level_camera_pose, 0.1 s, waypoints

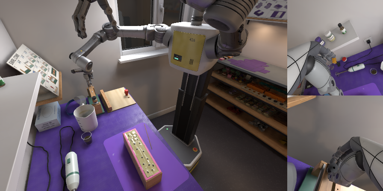R -440 541 932, 0 100 -1, -35 1 94, 19, tips 15 32 134, 26 68 135, 6 66 135, -11 46 61. L -149 81 493, 0 100 0, 74 0 67, 104, tips 9 10 133, 25 -112 135, 6 -113 135, -11 -113 131. Base. Camera 687, -1 58 82, 100 1 0
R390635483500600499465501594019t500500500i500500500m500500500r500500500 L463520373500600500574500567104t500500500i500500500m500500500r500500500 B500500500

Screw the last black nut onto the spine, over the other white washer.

R390636483500600500534500594005t500516495i498491497m500495498 B500500501
